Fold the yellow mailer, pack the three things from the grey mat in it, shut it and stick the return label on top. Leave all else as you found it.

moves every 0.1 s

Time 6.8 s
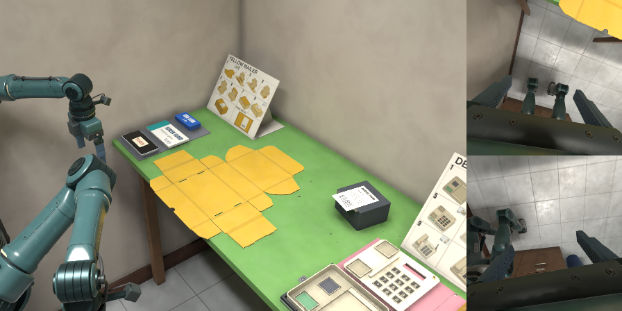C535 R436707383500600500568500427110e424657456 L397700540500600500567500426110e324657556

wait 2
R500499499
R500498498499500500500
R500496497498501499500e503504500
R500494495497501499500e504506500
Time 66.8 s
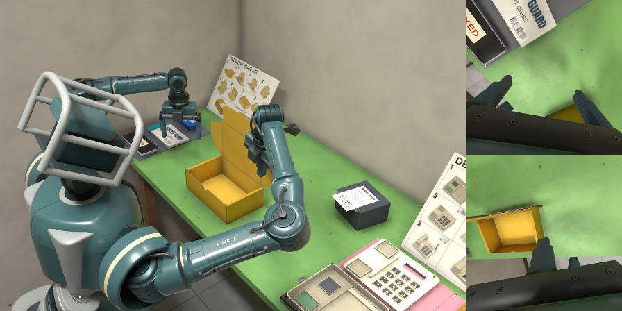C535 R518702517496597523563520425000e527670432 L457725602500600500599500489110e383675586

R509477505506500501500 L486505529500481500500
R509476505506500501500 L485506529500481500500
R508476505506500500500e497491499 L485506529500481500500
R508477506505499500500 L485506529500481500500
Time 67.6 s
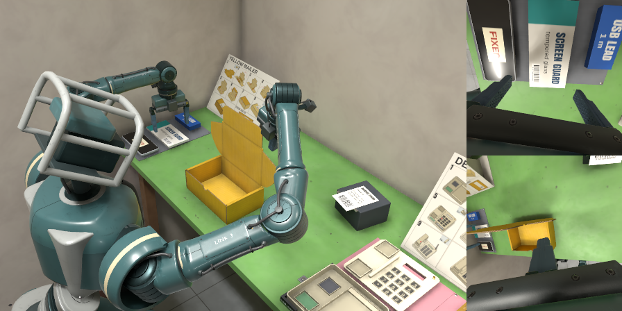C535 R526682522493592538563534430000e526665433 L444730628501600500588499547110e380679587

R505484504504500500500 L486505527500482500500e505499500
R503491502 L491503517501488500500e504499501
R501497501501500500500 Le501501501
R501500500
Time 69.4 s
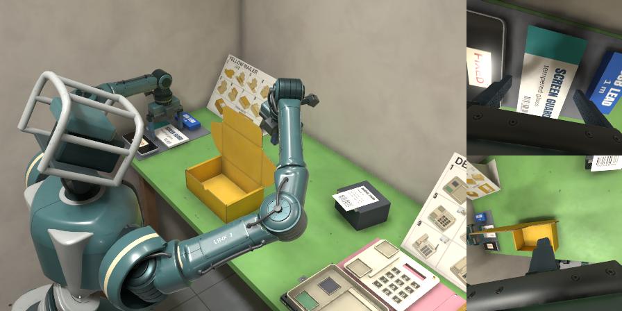C535 R527678523493591541564536431000e525664433 L439743639501600500581499559110e382684588

L500511502500500500500
L500504500
hold
hold
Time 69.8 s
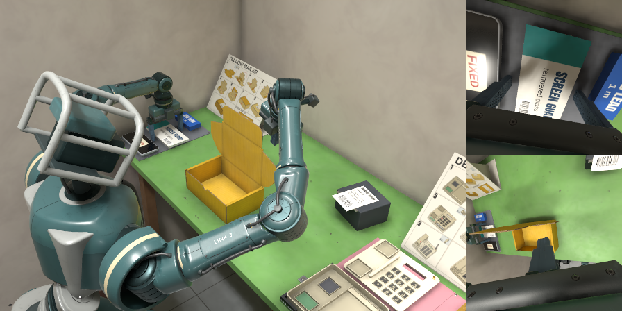C535 R527678522493591541564536431000e525664433 L439745639501600500581499559110e383685589

L500500501500500500471
hold
L500500500
hold
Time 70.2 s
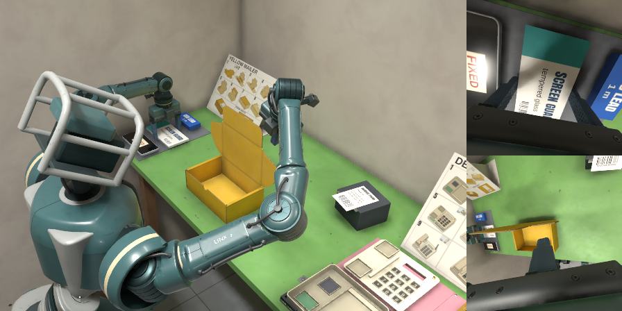C535 R527678523493591541564536431000e525664433 L439745639501600500581499559087e383685589

hold
hold
L500497500
L500483499500500500494
L502468496
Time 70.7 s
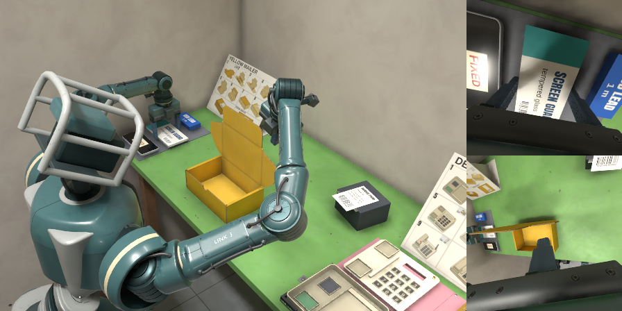C535 R527678523493591541564536431000e525664433 L439743639501600500581499559086e382685588

L506463483e494482497
L511469469
L515477458
L517483453
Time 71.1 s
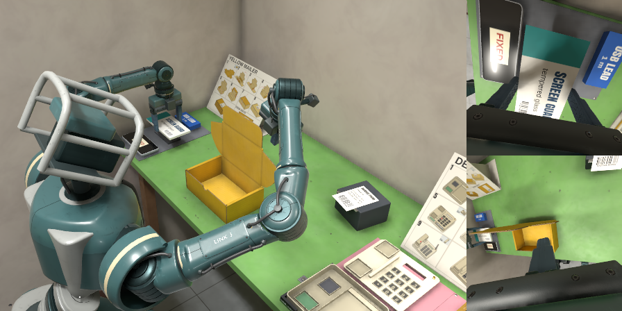C535 R527678522493591541564536432000e525664433 L443730628501600501581499559086e378678587

L518486450
L519488451e498490497
L521489451e504488497
L523491452499499500500
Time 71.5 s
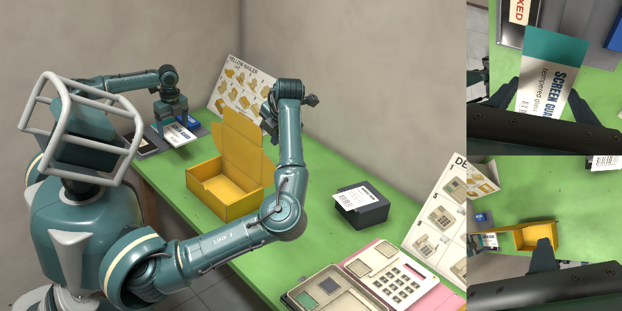C535 R527678523493591541563536431000e525664433 L449725610501600501581499559086e377674586

L526493453
L528495454
L531497455e526488496
L533499458
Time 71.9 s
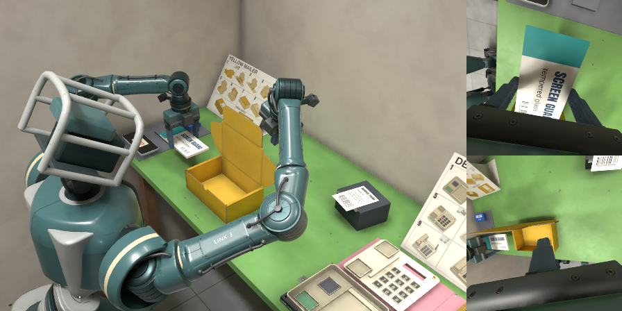C535 R527678523493591541564536431000e525664433 L461722588500600500580499559086e385671585

L534500458
L534501458
L534500459
L535500459e538492487
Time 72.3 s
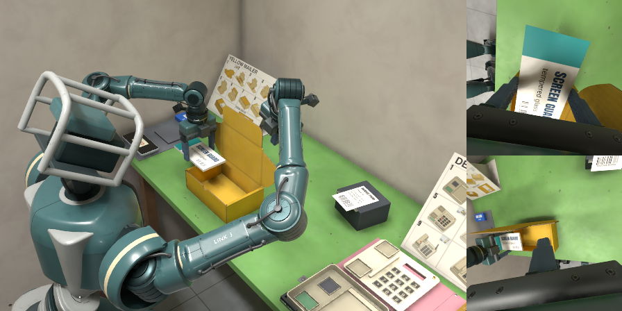C535 R527678523493591541564536431000e525664433 L475722570500600500580500559086e400668582

L535501459e539492484
L533500460e538494483
L530501463e534497483
L526501469
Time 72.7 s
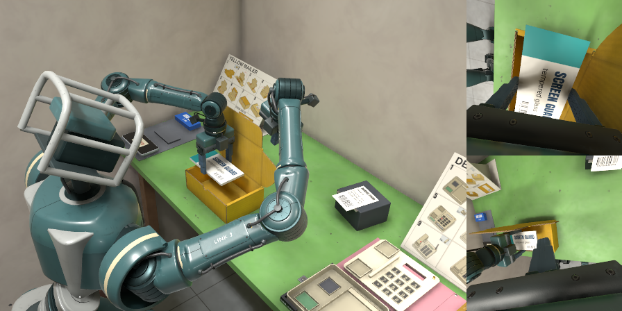C535 R527678523493591541564536431000e525664433 L487722554500600500580500559086e416665574

L516501482
hold
hold
R500500500 L499500500
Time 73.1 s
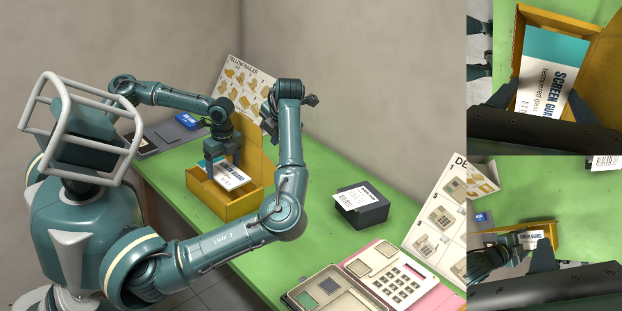C535 R527678523493591541564536431000e525664433 L493723548501600500580500559086e421665572

L500502500
L498512503
L497525505
L497535504
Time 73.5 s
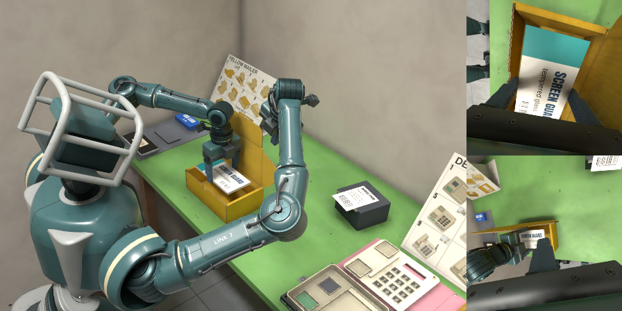C535 R527678522493591541564536432000e525664433 L492728549501600500581500559086e420667573

L499538501
L500536499e504513503
L500532500e505511501
L500523500
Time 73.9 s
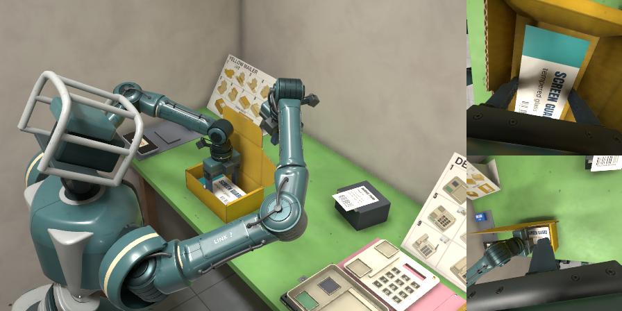C535 R527678522493591541564536432000e525664433 L492743549500600500580500559086e422673575

L500515500500500500510
L500506500
hold
hold
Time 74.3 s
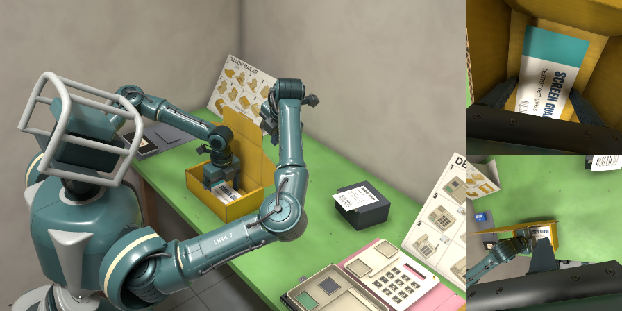C535 R527678522493591541564536431000e525664433 L492747549500600500581500559096e423675575

L500497500
L500482499
L501464499
L501450499
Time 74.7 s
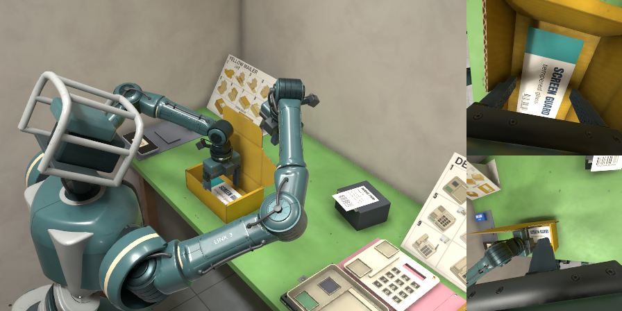C535 R527678523493591541564536431000e525664433 L492742549501600500580499559096e422672574

L498448501e493477495
L487458513e482480502
L476471527e471488510
L467487538e462498516
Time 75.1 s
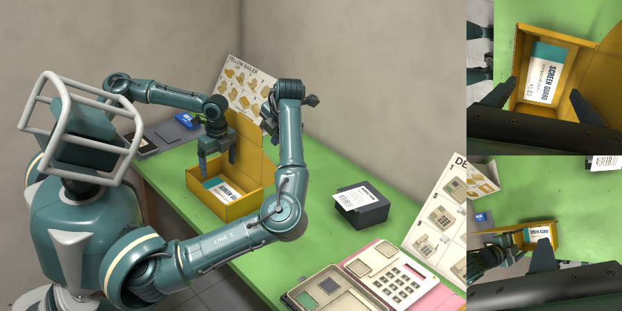C535 R527678522493591541563536432000e525664433 L489723552501600500581499559096e414665575

L464497542e460504517
L463501544500501500500e458508517
L463501544e460509514
L463502544500501501500e461510511
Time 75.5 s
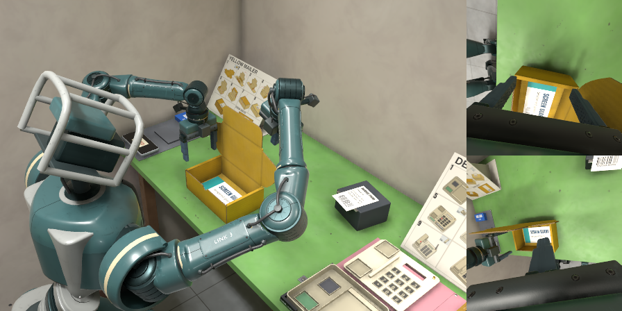C535 R527678522493591541564536432000e525664433 L472721573501600500581499559096e396667583

L463502544e463510508
L462502543e463509505
L461502542e465511504
L459504540500501500500e464511502
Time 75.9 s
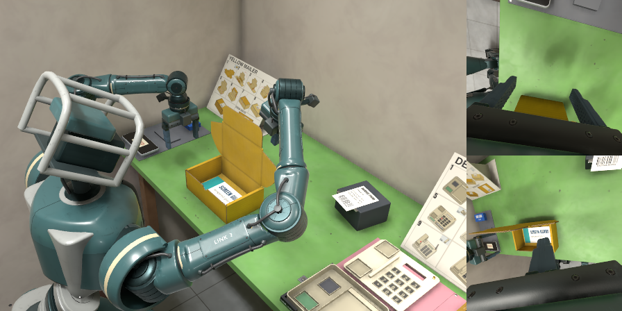C535 R527678522493591541563536432000e525664433 L456722591500600500581500558096e381672586

L458506538
L456508536
L455510534
L454511532
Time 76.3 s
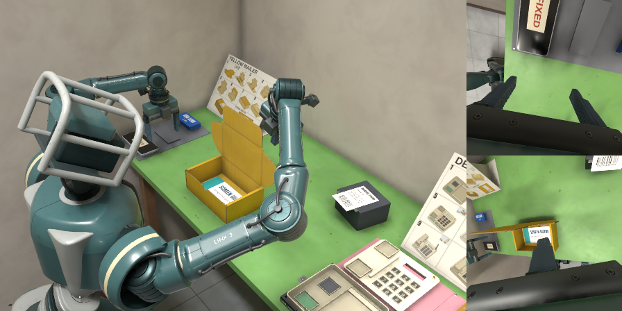C535 R527678522493591541564536432000e525664433 L438725607501600499582500557096e366678585

L454511530501501501500
L458510527
L464509522
L478506513
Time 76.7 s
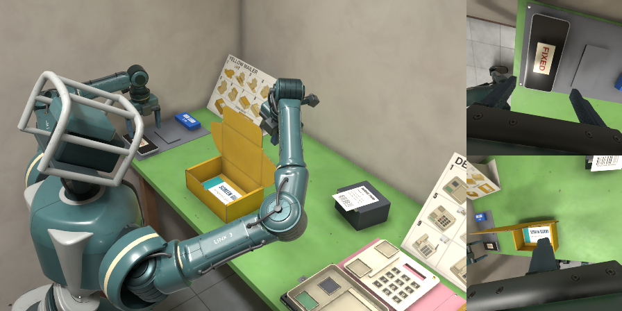C535 R527678522493591541564536432000e525664433 L421729619501600500583500556096e354684583

L492502505
hold
L501500500
L500502501
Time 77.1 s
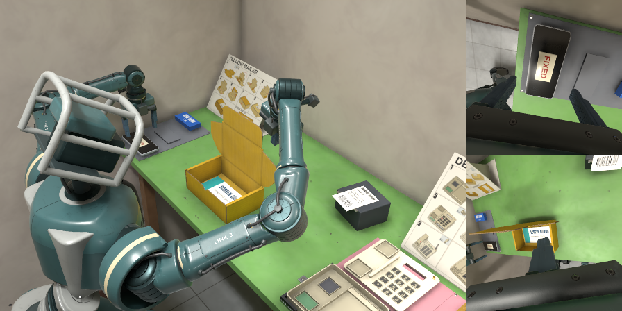C535 R527678522493591541563536431000e525664433 L419730620500600500583500556096e354685583

L496512506500499500500e498500499
L493524510500497500500e497502499
L493531510
L496531506
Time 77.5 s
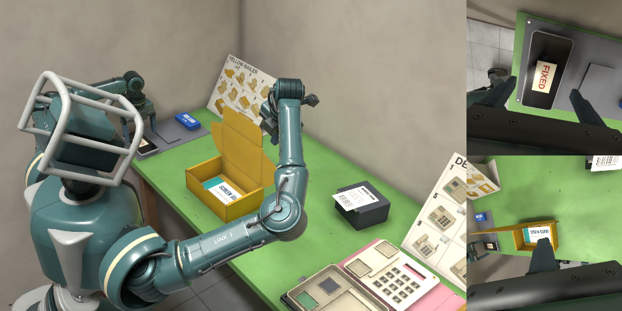C535 R527678522493591541564536432000e525664433 L417736623500600500581500559096e353686583

L498522503
L499512501
hold
hold
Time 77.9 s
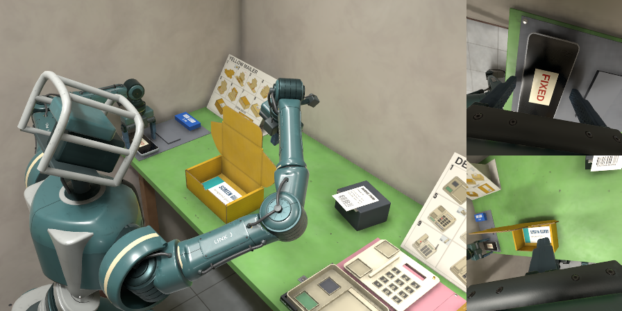C535 R527678522493591541564536432000e525664433 L416745624500600500581500559096e353687583

hold
L500500500500500500471
hold
hold
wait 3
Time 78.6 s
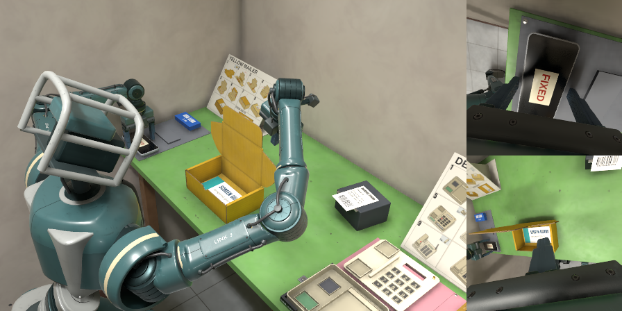C535 R527678522493591541564536431000e525664433 L416745624500600500581500559086e353687583

hold
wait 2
L500500500500500500492
L501491500
L502475499
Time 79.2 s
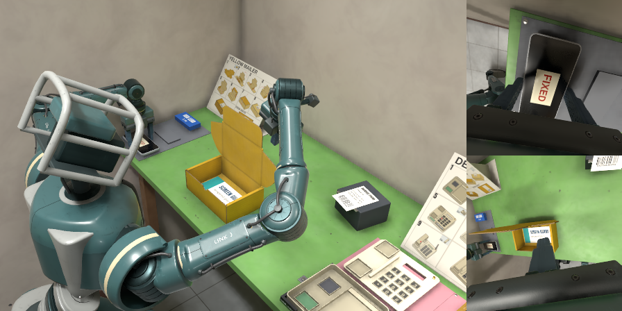C535 R527678523493591541564536431000e525664433 L416744624500600500581500559073e353687583

L510464494
L522464485
L533472477
L539480473e522484505
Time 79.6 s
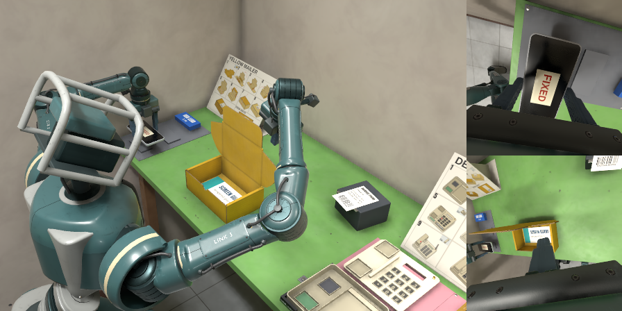C535 R527678523493591541564536431000e525664433 L424730619500600500581500559073e357683584

L543485470500499500500e526484505
L543487469e528484504
L542489468e529486503
L542490467e530486502
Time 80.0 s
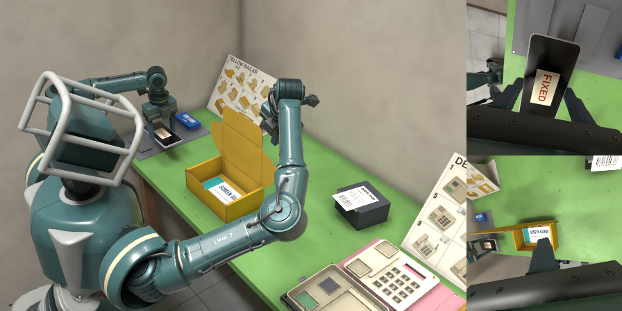C535 R527679523493591541563536431000e525664433 L440725607500600500580500560073e369676586

L541492465e531487501
L539493464e531487499
L538496462e532489498
L537497461e532491497
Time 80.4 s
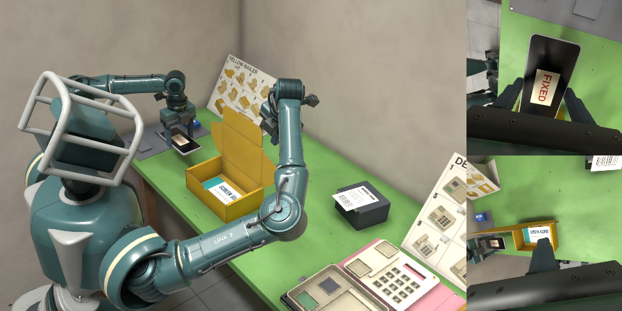C535 R527679523493591541563536431000e525664433 L456722592500600500580500560073e383671585

L536499460e533491495
L535500459e534491493
L535500459e536492491
L534500459e536492489
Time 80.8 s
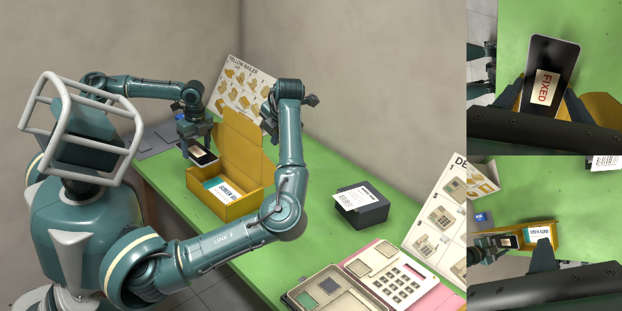C535 R527678523493591541564536431000e525664433 L471722574500600500580500559073e398667582

L534500459e537494487
L534500459e538495485
L533500461e536496483
L529500465e532497483
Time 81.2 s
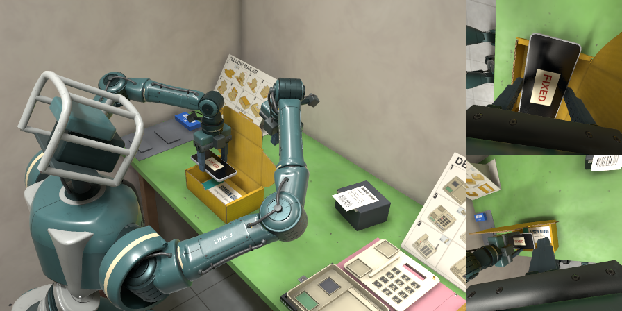C535 R527678522493591541564536431000e525664433 L487722555500600500580500560073e414665576

L521501474e523499487
L510500488e510499494
L503499498499500499500
L500499501
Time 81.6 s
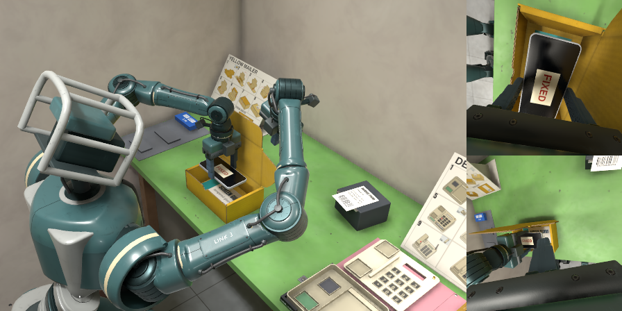C535 R527678522493591541564536432000e525664433 L492723548500600500580500560073e420665572

hold
hold
L500511501
L500524502
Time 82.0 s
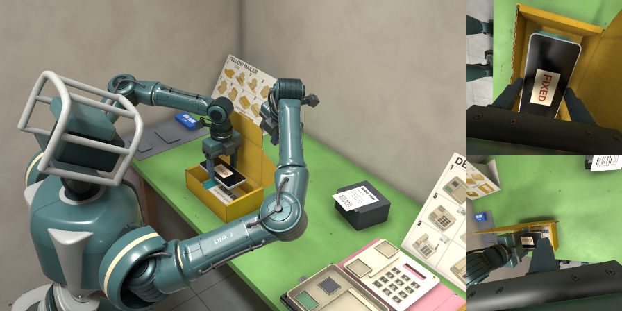C535 R527678522493591541564536431000e525664433 L492723548501600500580500559073e420666572

L499533502
L499533501
L500532500e504512502
L500528500
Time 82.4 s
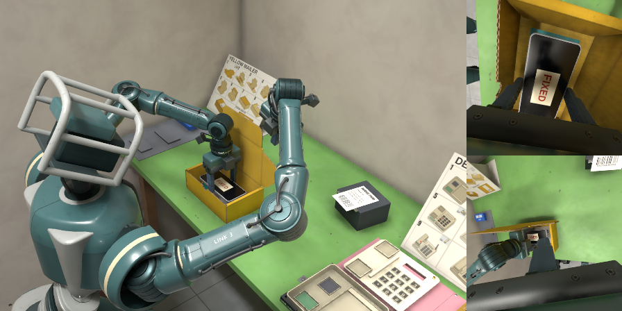C535 R527678522493591541563536431000e525664433 L492738549501600499580500560073e422672574

L500521499
L500513500500501500510
L500507500500501500509
hold
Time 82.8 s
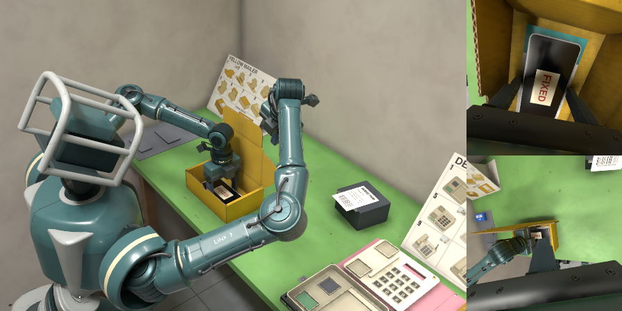C535 R527678522493591541564536432000e525664433 L492745549501600499581500559082e422675575

hold
L500496500
L500481499
L500464499
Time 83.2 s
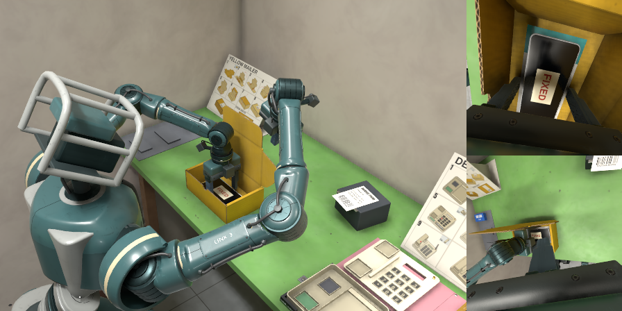C535 R527678523493591541564536432000e525664433 L492744549500600500581500559082e422673575

L499452500e493477495
L496449504500500500492
L484461518502499501500
L472478533504500502500
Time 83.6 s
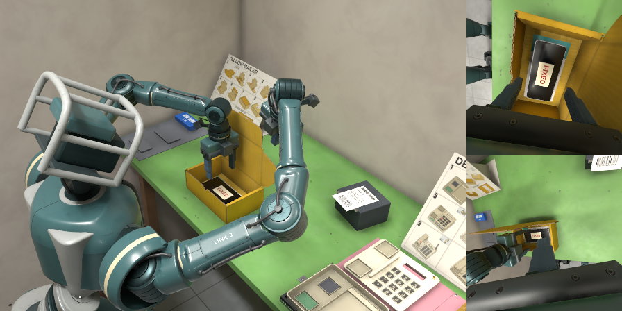C535 R527678522493591541564536432000e525664433 L491724550501600500581499559076e417665574

L464492543505500503500
L462498546505500503500e464499514
L462501546505500503500e464500512
L463501546505500503500e465502510
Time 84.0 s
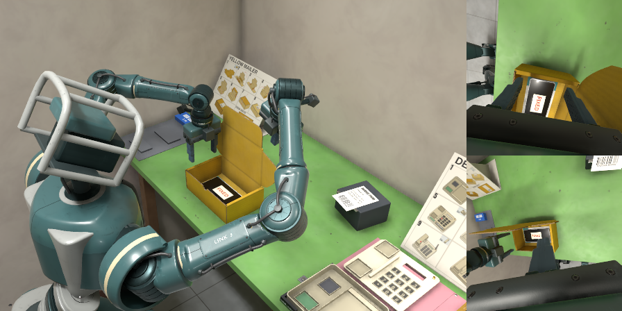C535 R527678522493591541564536432000e525664433 L474721570497600508581498559074e402665580

L463501545505500503500e466505509
L462501546505500503500e466507508
L462500546506500503500e467506506
L463500547506499503500e469506504
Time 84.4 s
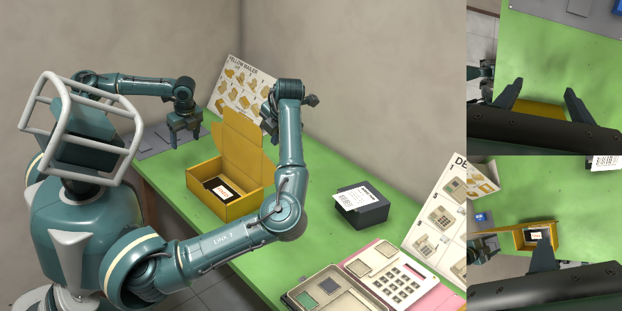C535 R527678522493591541564536432000e525664433 L459721590493599515581496559074e387667584

L465501547506499504500e474508503
L468502549505500504500e478508502
L477503553506500504500e490505501
L489503556507500503500
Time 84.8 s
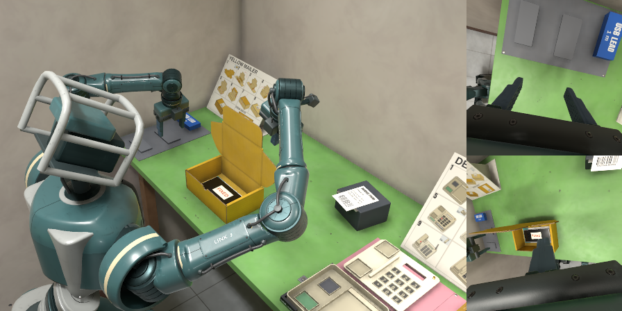C535 R527678522493591541564536432000e525664433 L446722611489597523581496559074e378670585

L504506556506500503500
L516507554506500503500
L526508551506500503500
L530507547506500503500
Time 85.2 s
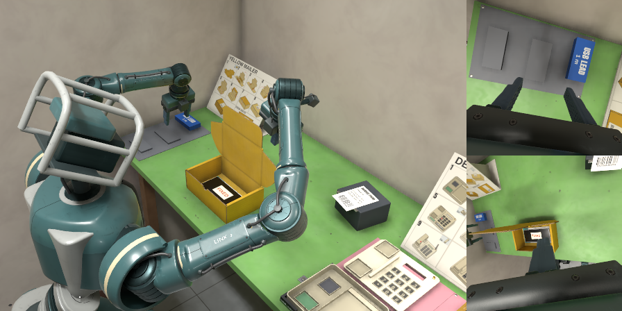C535 R527678522493591541564536431000e525664433 L451724634484594530581495559074e391673585

L529507541506500502500e556511492
L526505534505500501500
L519503524504501501500
L510502510
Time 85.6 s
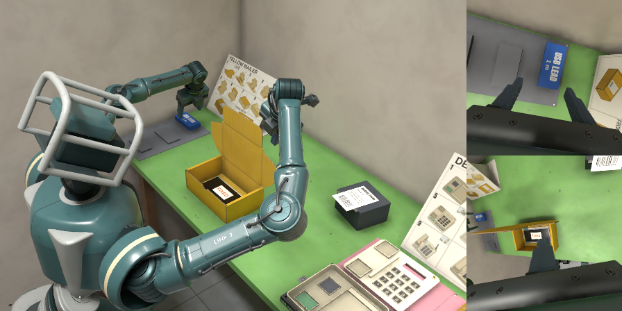C535 R527678522493591541564536431000e525664433 L461726648481592536581494558074e413679581

L504501502
hold
hold
hold
